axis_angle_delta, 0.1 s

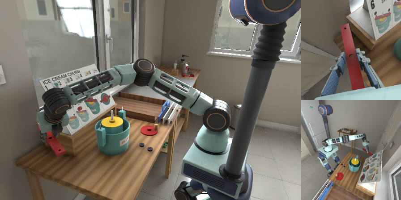R 623 377 208, 59 -15 -79, -26 -97 -1, 33. Base. Camera -73 742 687, 46 -79 -40, -86 -51 4

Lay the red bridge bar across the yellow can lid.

position: -2.7 0.0 4.9; rotation: -0.02 -0.03 -1.00 9.2; gripper: 2.0
base: 0.0 0.0 0.0
